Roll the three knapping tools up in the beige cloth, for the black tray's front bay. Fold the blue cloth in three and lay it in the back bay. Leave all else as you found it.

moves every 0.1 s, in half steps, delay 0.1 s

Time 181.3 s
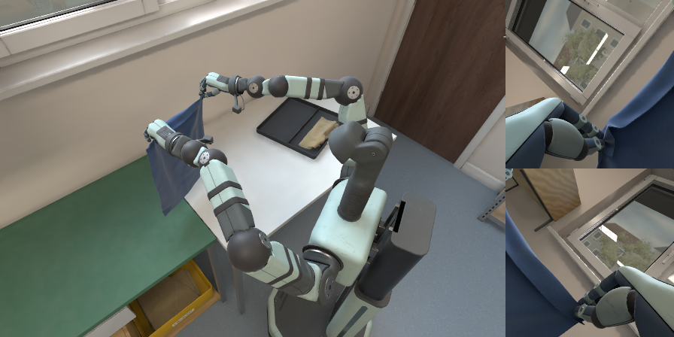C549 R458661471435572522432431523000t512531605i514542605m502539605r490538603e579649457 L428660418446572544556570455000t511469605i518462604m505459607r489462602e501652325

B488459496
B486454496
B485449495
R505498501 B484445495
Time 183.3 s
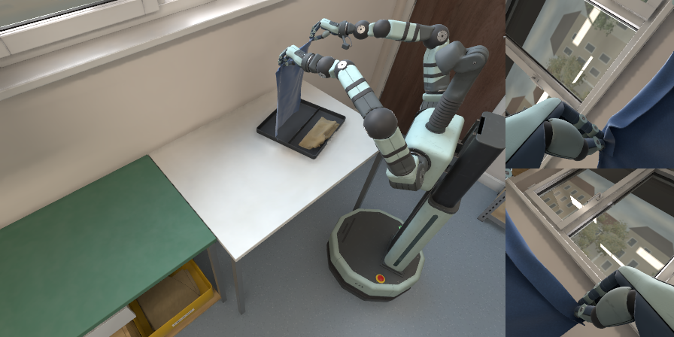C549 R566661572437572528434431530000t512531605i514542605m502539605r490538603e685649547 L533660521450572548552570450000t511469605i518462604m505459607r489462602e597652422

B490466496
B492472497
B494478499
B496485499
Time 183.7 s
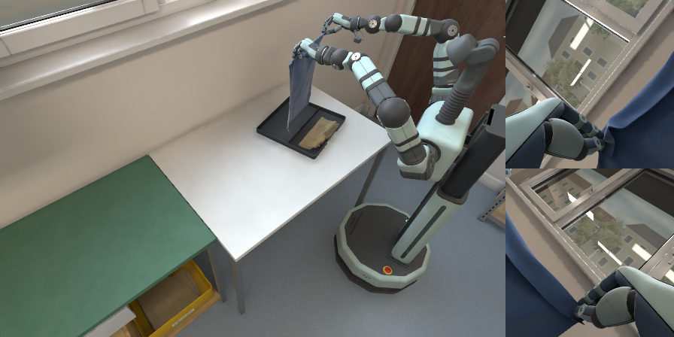C549 R579661583437572529435431530000t512531605i514542605m502539605r490538603e696649556 L545660532450572548551570450000t511469605i518462604m505459607r489462602e606652431

B498492499
hold
hold
hold
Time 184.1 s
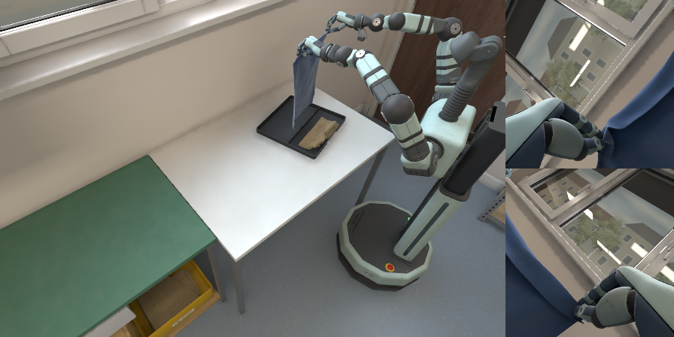C549 R581661585437572529434431530000t512531605i514542605m502539605r490538603e698649557 L547660534450572549551570450000t511469605i518462604m505459607r489462602e608652433

hold
hold
hold
hold
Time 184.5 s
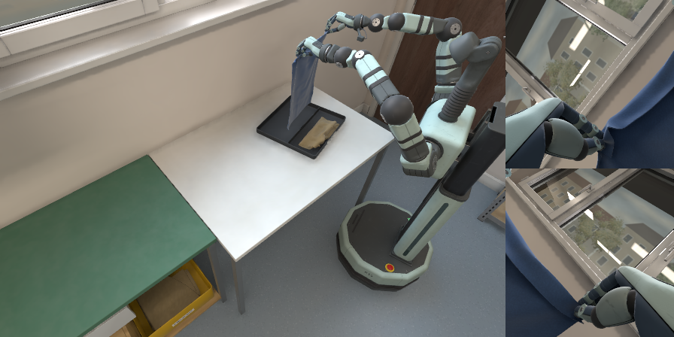C549 R581661584437572529434431530000t512531605i514542605m502539605r490538603e698649557 L547660534450572549551570450000t511469605i518462604m505459607r489462602e608652433

hold
hold
hold
hold
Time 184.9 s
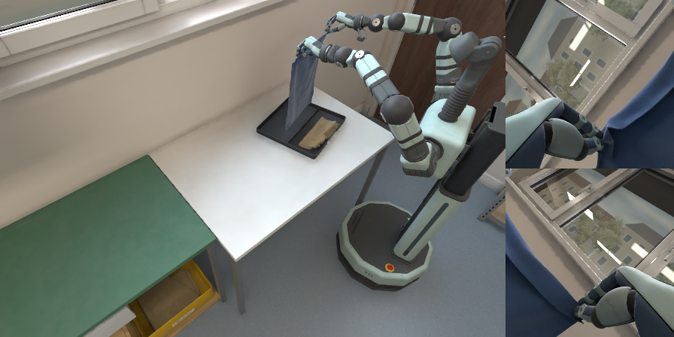C549 R581661584437572529434431530000t512531605i514542605m502539605r490538603e698649557 L547660534450572549551570450000t511469605i518462604m505459607r489462602e608652433

hold
hold
hold
hold
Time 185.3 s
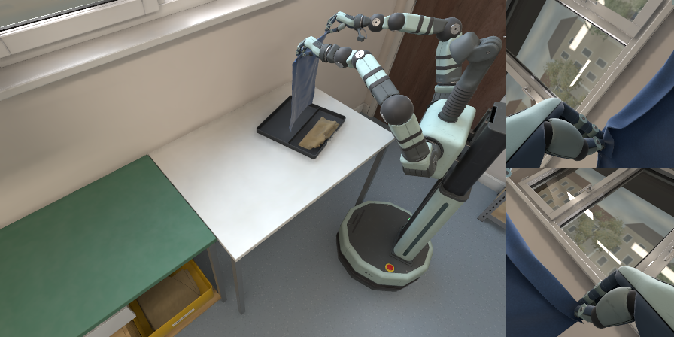C549 R581661584437572529434431530000t512531605i514542605m502539605r490538603e698649557 L547660534450572549551570450000t511469605i518462604m505459607r489462602e608652433

hold
hold
hold
hold
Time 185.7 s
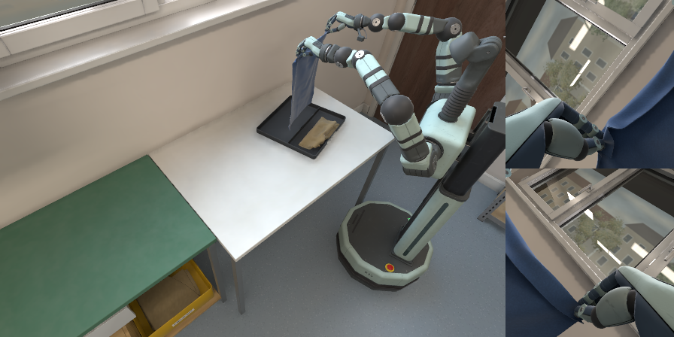C549 R581661584437572529434431530000t512531605i514542605m502539605r490538603e698649557 L547660534450572549551570450000t511469605i518462604m505459607r489462602e608652433

hold
hold
hold
hold
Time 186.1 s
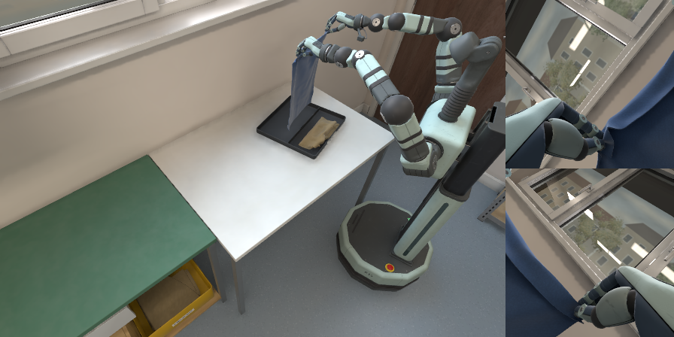C549 R581661584437572529434431530000t512531605i514542605m502539605r490538603e698649557 L547660534450572549551570450000t511469605i518462604m505459607r489462602e608652433

hold
hold
hold
hold
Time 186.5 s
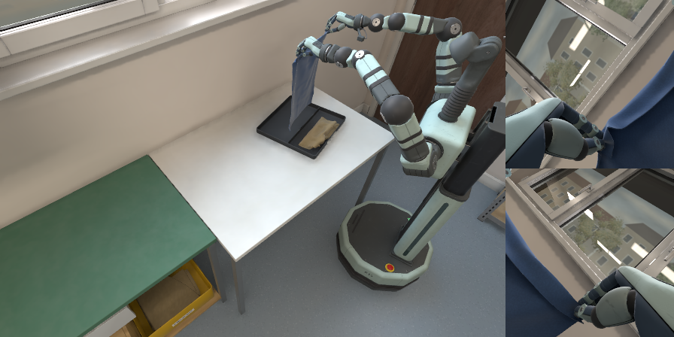C549 R581661584437572529434431530000t512531605i514542605m502539605r490538603e698649557 L547660534450572549551570450000t511469605i518462604m505459607r489462602e608652433

hold
R474516523501500502500 L474516523501500502500
R447532547502500506500 L447532547502500503500
R433544561502500506500 L433544561505502504500
R435544560503500505500 L432544560505502504500
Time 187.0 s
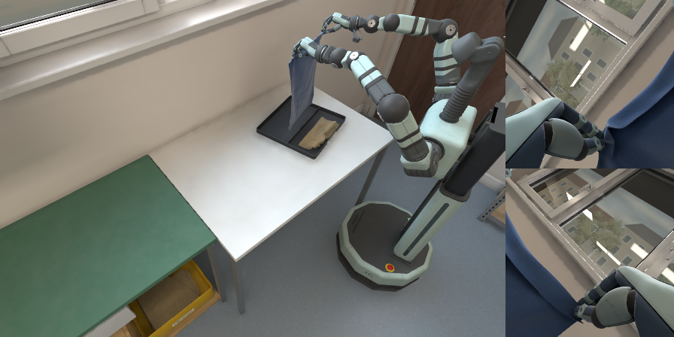C549 R574665591435570530436429530000t512531605i514542605m502539605r490538603e689654561 L539665540449571549550571450000t511469605i518462604m505459607r489462602e603656442

R441538551502500506500 L440538554505500504500
R449536545503502508500 L447536547506500505500
R466546531 L466546531
R485556513 L486558515
